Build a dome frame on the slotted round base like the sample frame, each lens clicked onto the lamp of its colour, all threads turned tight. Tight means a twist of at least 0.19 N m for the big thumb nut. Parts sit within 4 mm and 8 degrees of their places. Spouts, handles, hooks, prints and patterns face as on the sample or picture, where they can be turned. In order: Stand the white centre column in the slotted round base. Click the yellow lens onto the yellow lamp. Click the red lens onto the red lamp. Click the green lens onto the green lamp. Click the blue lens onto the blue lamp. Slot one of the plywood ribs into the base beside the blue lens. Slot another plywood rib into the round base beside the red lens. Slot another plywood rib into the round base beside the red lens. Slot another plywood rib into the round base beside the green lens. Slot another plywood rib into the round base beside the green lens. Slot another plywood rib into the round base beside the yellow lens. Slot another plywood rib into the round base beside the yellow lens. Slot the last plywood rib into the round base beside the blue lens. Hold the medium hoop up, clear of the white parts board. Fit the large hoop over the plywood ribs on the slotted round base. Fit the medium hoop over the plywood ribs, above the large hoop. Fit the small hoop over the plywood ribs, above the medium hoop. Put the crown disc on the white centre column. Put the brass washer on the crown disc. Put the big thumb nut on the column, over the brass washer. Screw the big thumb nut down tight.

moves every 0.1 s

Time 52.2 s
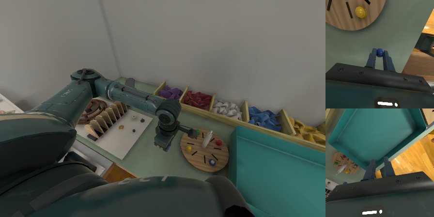C543 R616560264500600499555500417024e626521191 L508612305500600499446499416020e439550335 E526543

L566496484
L565497485
L563497485
L560498486
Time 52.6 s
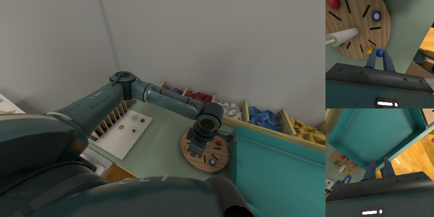C543 R616560264500600500555500417024e626521191 L535611298499600499446499416020e469552333 E526543

L550505489
L537513492e533504486
L522520496
L511522499
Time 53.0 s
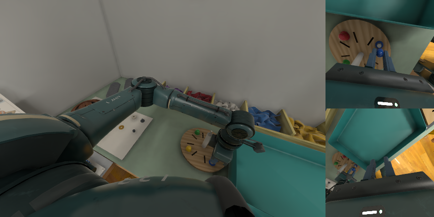C543 R616560264500600500555500417024e626521191 L552615294500600499446499416020e484554327 E526543

L504515500
hold
hold
L499500500
hold
